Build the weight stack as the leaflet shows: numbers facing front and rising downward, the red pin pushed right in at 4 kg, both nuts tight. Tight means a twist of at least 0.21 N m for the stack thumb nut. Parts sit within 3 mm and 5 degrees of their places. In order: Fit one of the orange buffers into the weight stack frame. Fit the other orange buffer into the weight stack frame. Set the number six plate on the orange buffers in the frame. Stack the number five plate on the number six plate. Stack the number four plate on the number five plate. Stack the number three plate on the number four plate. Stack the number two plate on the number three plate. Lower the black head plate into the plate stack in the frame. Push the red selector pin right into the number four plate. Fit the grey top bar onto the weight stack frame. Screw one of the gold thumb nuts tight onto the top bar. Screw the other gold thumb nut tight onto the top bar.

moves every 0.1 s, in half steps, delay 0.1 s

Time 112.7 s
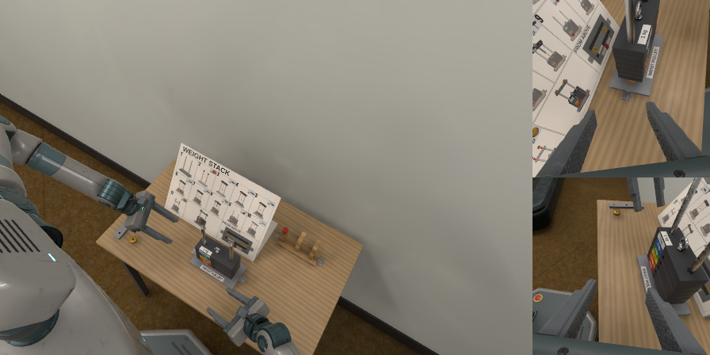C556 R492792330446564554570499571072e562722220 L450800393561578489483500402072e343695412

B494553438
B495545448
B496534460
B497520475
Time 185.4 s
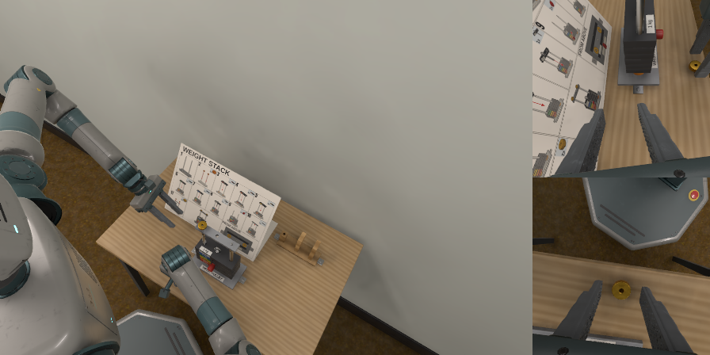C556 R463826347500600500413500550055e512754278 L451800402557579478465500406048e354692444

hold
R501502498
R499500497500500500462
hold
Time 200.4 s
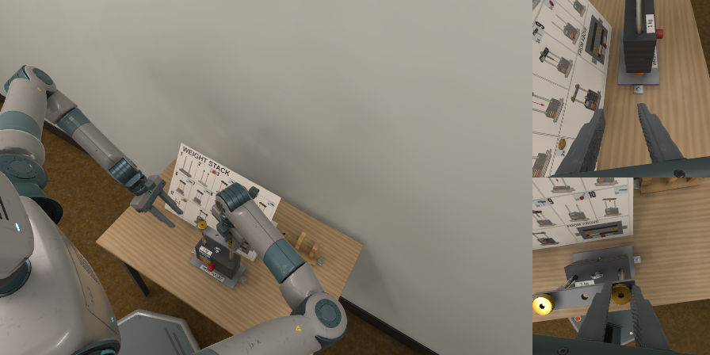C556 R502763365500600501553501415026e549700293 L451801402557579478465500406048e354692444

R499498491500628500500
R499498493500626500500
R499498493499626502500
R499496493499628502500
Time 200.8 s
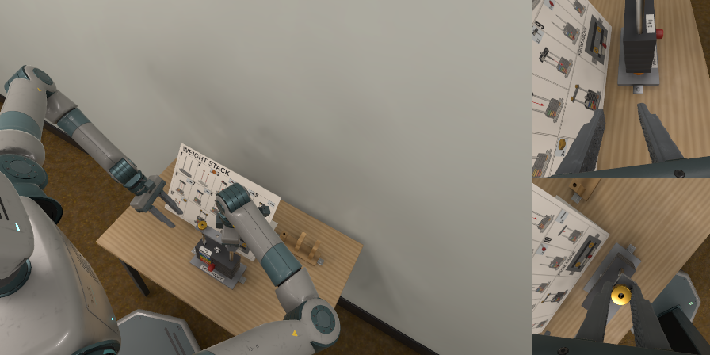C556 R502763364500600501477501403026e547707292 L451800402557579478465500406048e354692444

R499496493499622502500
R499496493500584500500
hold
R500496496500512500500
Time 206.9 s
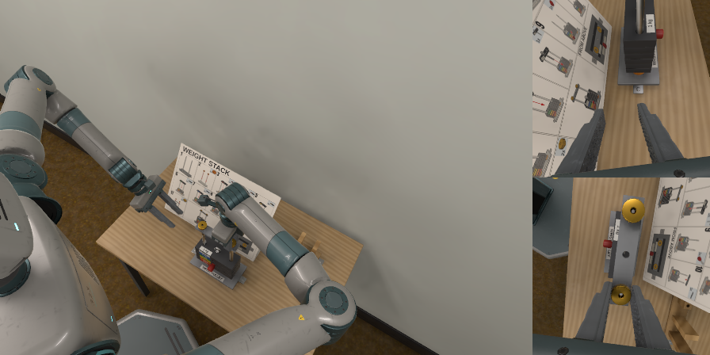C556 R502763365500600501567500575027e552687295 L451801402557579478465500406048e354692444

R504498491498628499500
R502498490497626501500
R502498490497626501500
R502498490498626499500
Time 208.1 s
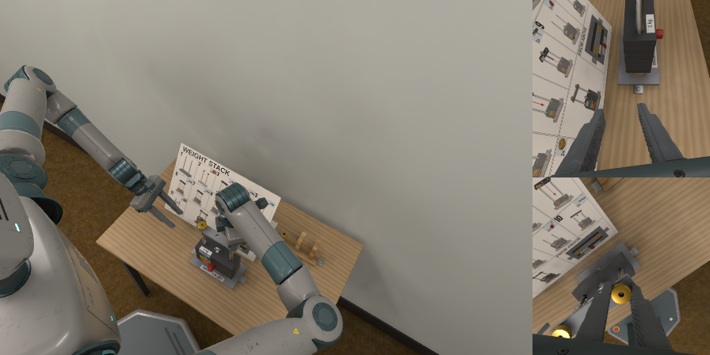C556 R502763365500600501505501400027e548705292 L451801402557579478465500406048e354692444

R500498494498626499500e486534498
R500498494498620499500
R500498494500584500500
hold
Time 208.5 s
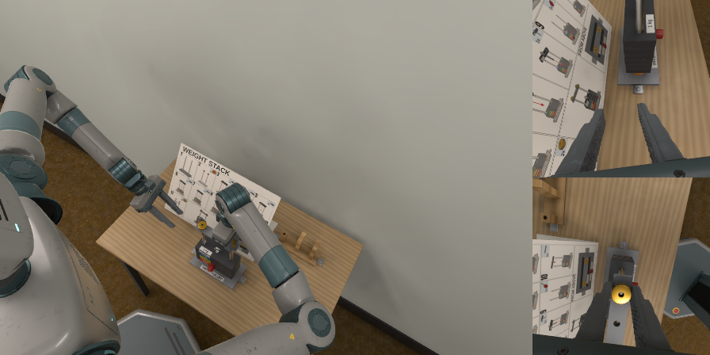C556 R502763364500600501435501424027e545711292 L451800402557579478465500406048e354692444

hold
hold
hold
R500498494498502499515
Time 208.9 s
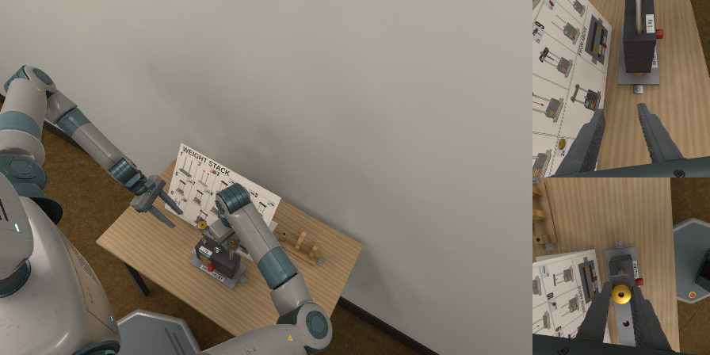C556 R502763364500600501428501431027e545711292 L451801402557579478465500406048e354692444

hold
hold
hold
R499498497500476500500
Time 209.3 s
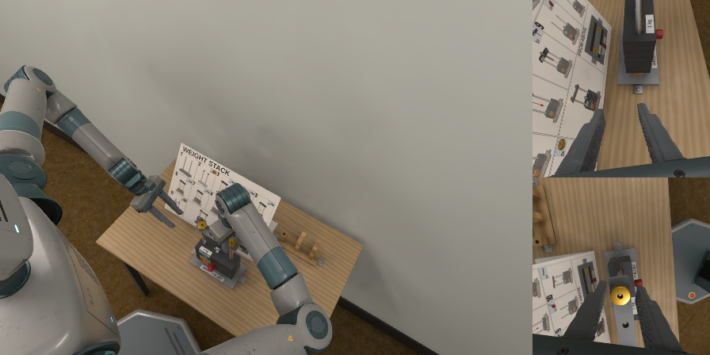C556 R502763364500600500427500431042e545711292 L451800401557579478465500406048e354692444

R499498497500434500500
R499498497502398501500
R500498496500380500500
R499496497500376500500
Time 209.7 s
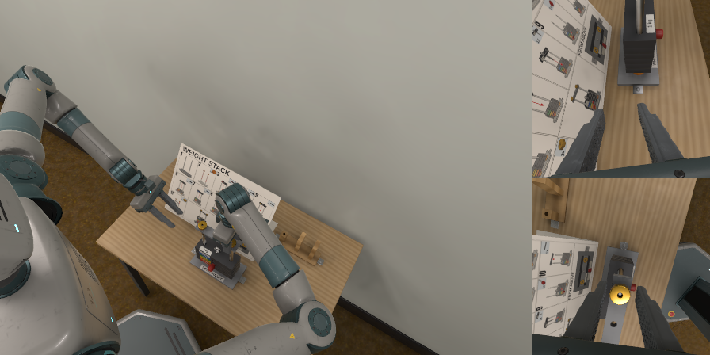C556 R502763364500600500472500404042e547706292 L451800402557579478465500406048e354692444

R499498497500376500500
R499498497500376500500
R502498496500376500500
R502498496500374500500
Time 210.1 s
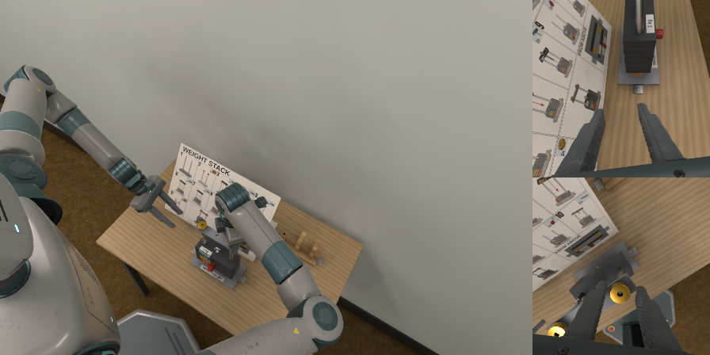C556 R502763364501600500548500412042e549700293 L451800402557579478465500406048e354692444

R500498496499374502500
R499498497501374503500
R499498497502376501500
R499498497502376501500
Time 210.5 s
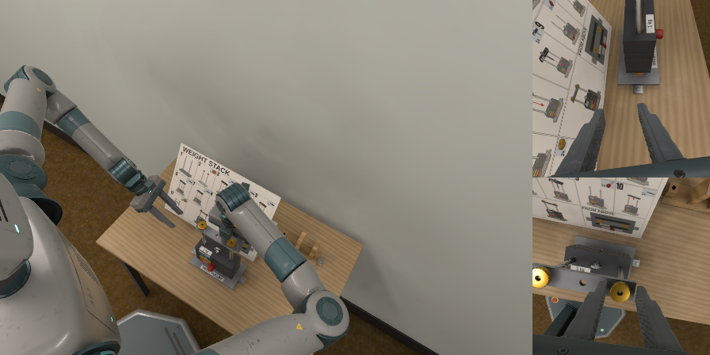C556 R502763364500600500598500481042e551694294 L451800402557579478465500406048e354692444

R499498497500376500500e505466509
R499496497500376500500
R499498497500374500500
R499498497500374500500
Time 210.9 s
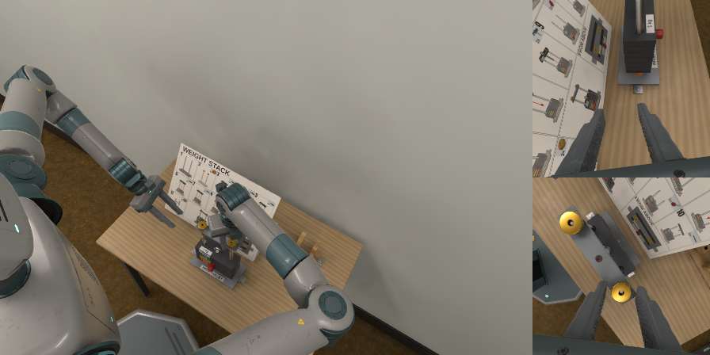C556 R502763364500600500588500548042e552688295 L451800402557579478465500406048e354692444

R499498497500376500500
R499498497500376500500
R499498497500376500500
R502498496500398500500
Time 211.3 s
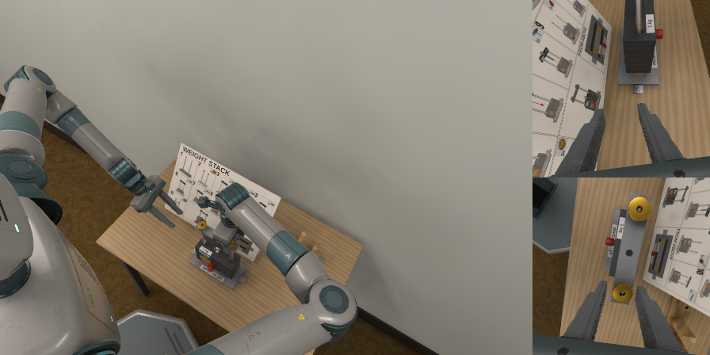C556 R502763364500600500528500596042e552684296 L451800402557579478465500406048e354692444

R500498496500440500500
R499498497
hold
R499498497500500500474
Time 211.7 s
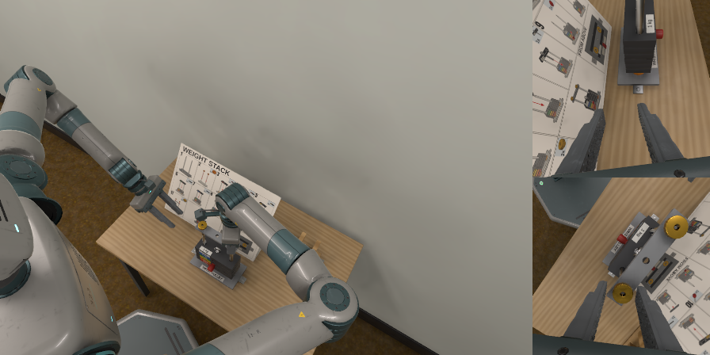C556 R502763364500600500502500600042e552683296 L451800402557579478465500406048e354692444

hold
hold
hold
R500498494500522500500
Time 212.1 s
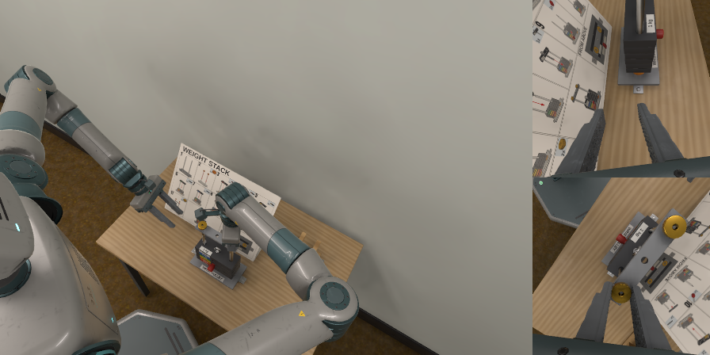C556 R502763364500600500502500600027e552683296 L451801402557579478465500406048e354692444

R500498494500562500500
R500498494500596500500
R500498494500614500500e500516496
R500498494500618500500
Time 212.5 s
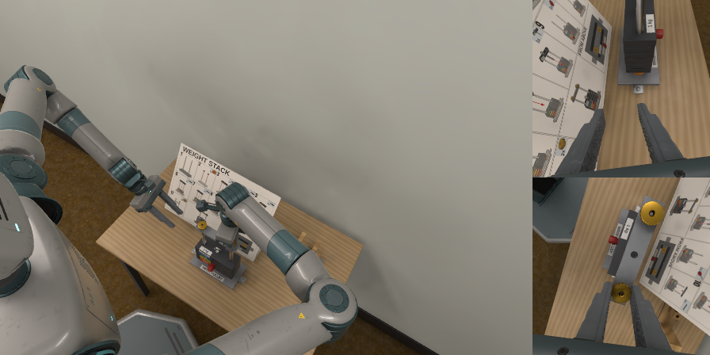C556 R502763364500600500556500583027e552685296 L451800402557579478465500406048e354692444

R500498494500618500500
R500498494500618500500
R500498494500618500500
R500498494500620500500
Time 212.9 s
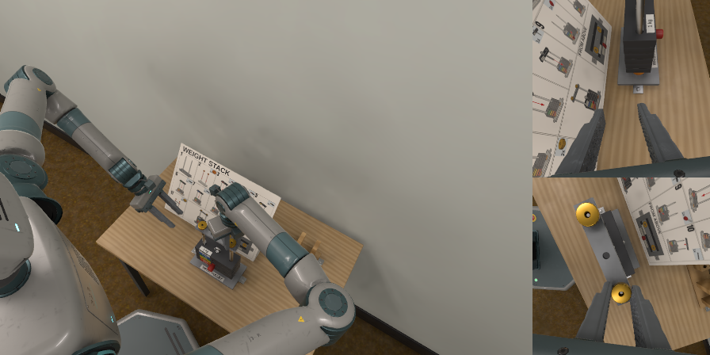C556 R502763364500600500594500533027e552689295 L451800402557579478465500406048e354692444

R500498494500620500500
R500498494500620500500
R500498494500618500500
R500498494500614500500
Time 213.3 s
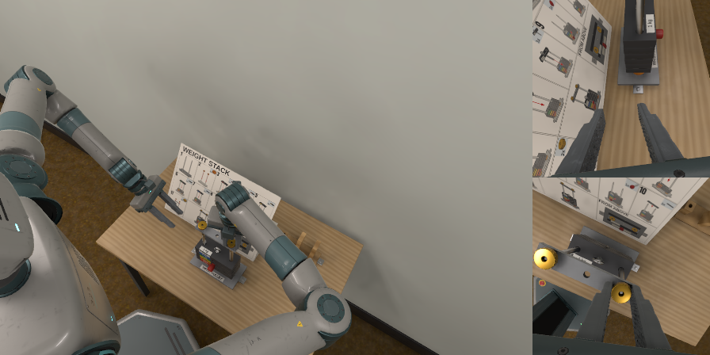C556 R502763364500600500592500461027e551694294 L451800402557579478465500406048e354692444

R500498494500608500500
R502498494499602502500
R502498494499598502500
R502498494500598500500
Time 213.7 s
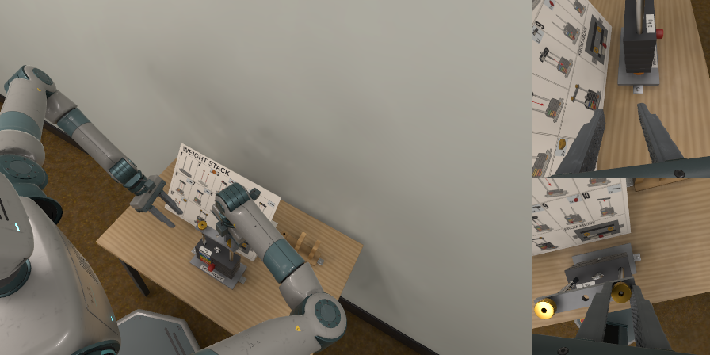C556 R502763364499600500550501414028e549700293 L451800402557579478465500406048e354692444

R502498494498598499500
R502498494498580499500e493516501
R502500494498548499500
hold
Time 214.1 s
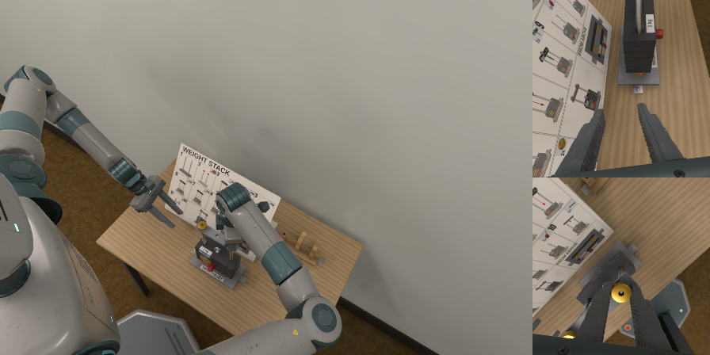C556 R502763365499600500505500400027e548703293 L451800402557579478465500406048e354692444

hold
hold
R500500494500518500500
R500500494500532500500
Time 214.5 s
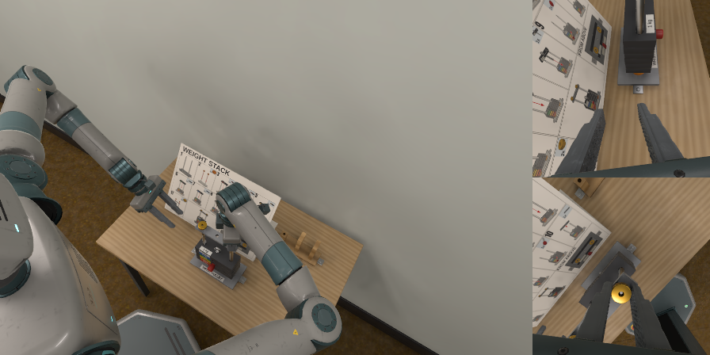C556 R502763364500600500500500400027e548703293 L451801402557579478465500406048e354692444

R501500492500530500500
hold
hold
hold
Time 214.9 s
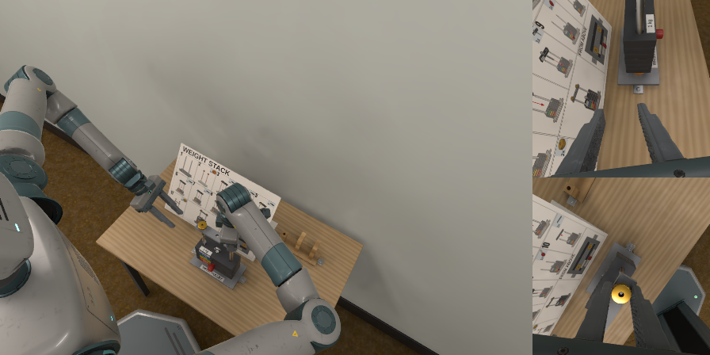C556 R502763364499600501488501401027e548704292 L451801402557579478465500406048e354692444

R500498494498516499500
R500498494498530499500
R500500494498528499500
hold
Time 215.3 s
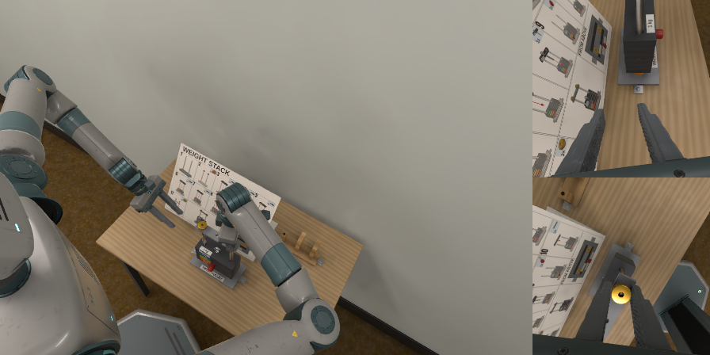C556 R502763364500600500476500403027e547705292 L451800402557579478465500406048e354692444

hold
hold
R499500493500516500500
R499500493500530500500
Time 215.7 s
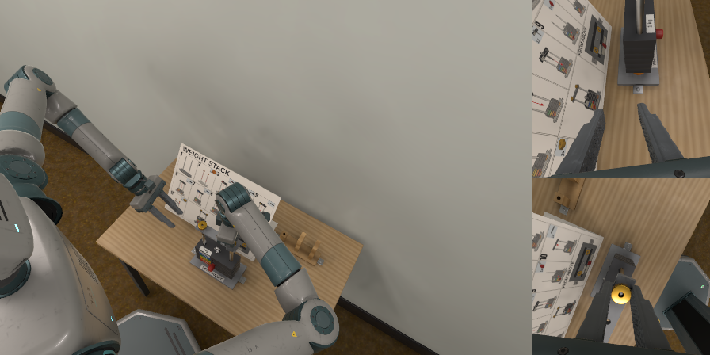C556 R502763364500600500472500404027e547706292 L451801402557579478465500406048e354692444

R499500493500528500500
hold
hold
hold
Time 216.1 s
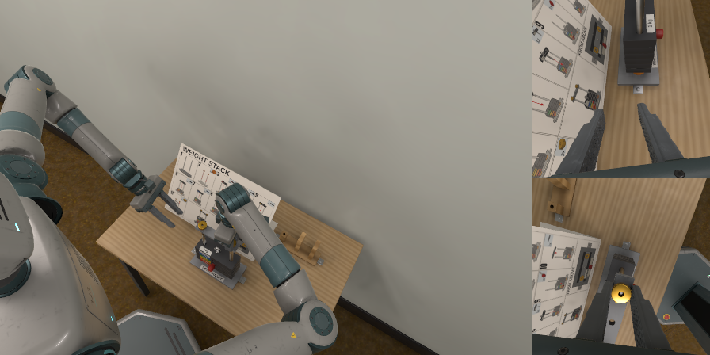C556 R502763365500600501461501408027e547707292 L451800402557579478465500406048e354692444

R500498494498518499500
R500498494498532499500
R500498494497530501500
hold
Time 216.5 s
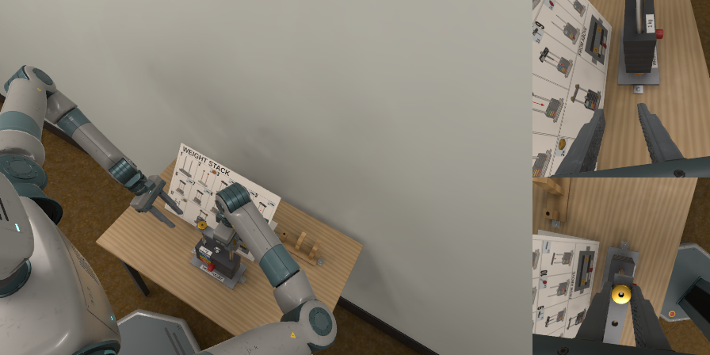C556 R502763364500600500450500413027e546708292 L451800402557579478465500406048e354692444

R499500493500506500500
hold
hold
R498498495500500500529
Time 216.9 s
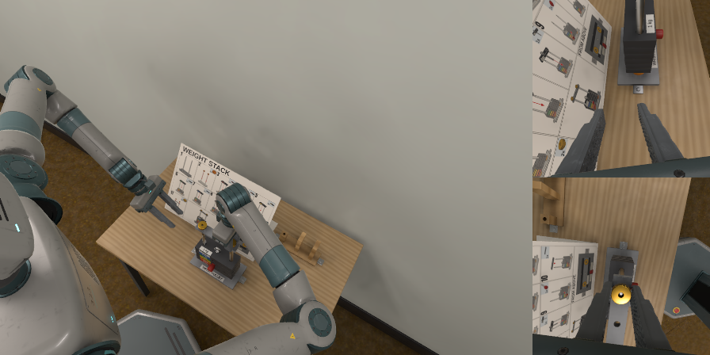C556 R502763364500600500448500414027e546708292 L451800402557579478465500406048e354692444

hold
hold
hold
R501494498
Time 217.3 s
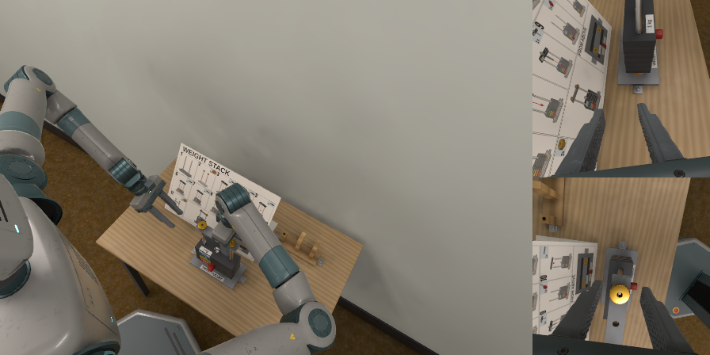C556 R502763364500600500448500414056e546708292 L451800401557579478465500406048e354692444

R501470498
R499440493e514460508
R488422467e528432501
R476422436e534428486
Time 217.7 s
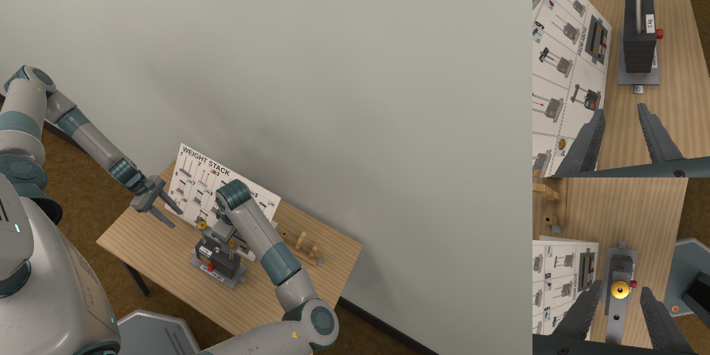C556 R502755363500600501448501414056e549702293 L451801402557579478465500406048e354692444

R472440421e537430474
R472458426e527446476
R482480449e515470485
Re507486492
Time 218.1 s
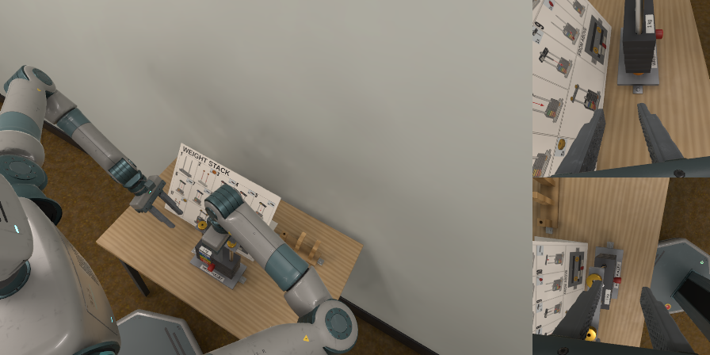C556 R497746350501600501448501414056e554692289 L451800401557579478465500406048e354692444

hold
R499498497
hold
hold
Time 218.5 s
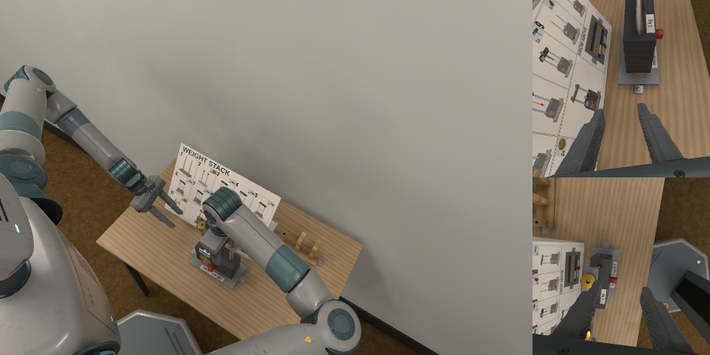C556 R497746350500600500448500414056e554691288 L451801402557579478465500406048e354692444

hold
hold
R500498496
hold
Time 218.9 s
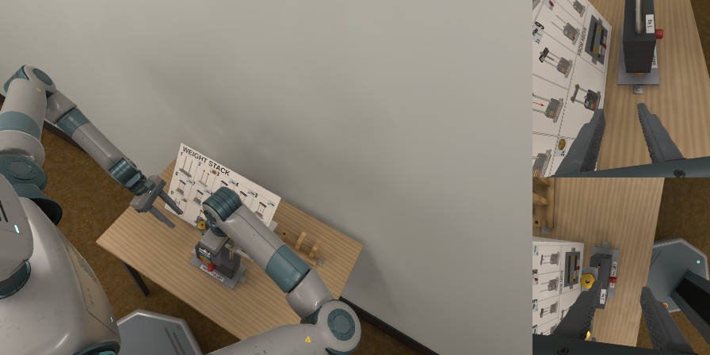C556 R497746350500600500448500414056e554691288 L451800402557579478465500406048e354692444

hold
hold
hold
hold
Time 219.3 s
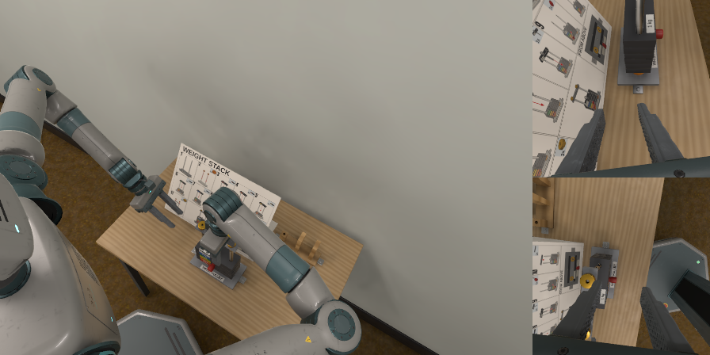C556 R497746350500600500448500414056e554691288 L451800402557579478465500406048e354692444

done
